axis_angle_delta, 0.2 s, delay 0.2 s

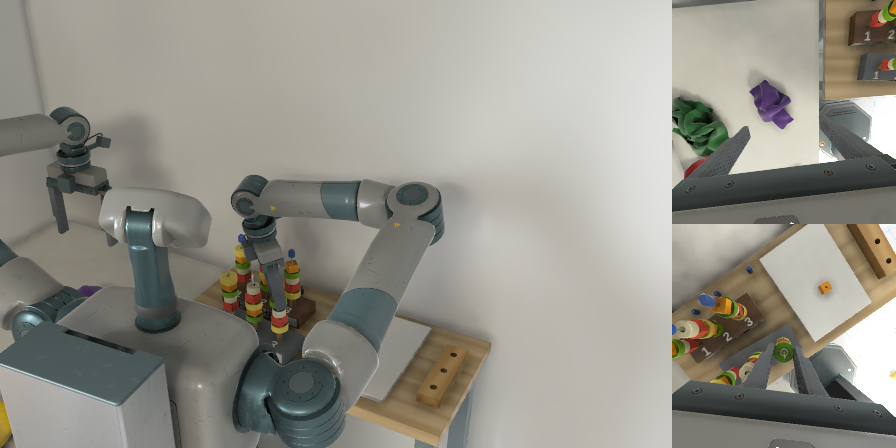R 507 44 143, 12 -13 -99, -73 -68 0, 35. L 447 495 229, 0 0 -100, 0 -100 0, 128. Base. Camera -693 -616 1090, 80 35 -49, 40 -91 1

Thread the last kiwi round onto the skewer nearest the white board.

right position: 0.0 0.0 -1.0; rotation: 0.05 -0.22 0.97 0.3; gripper: 3.3
left position: 0.0 0.0 0.0; rotation: 0.23 0.97 -0.03 0.1
base: 0.0 0.0 0.0
